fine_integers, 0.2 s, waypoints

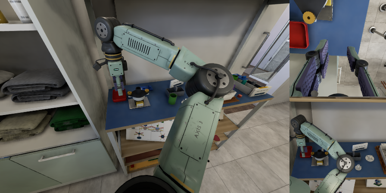R 642 136 169, -1 0 -100, -95 -32 1, 34. Camera 242 2 450, 78 2 -63, 3 -100 0
64169,13566,16943,25463,-18339,-177,3437

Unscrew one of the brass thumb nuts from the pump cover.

69420,11707,16143,21600,-22771,7,3180
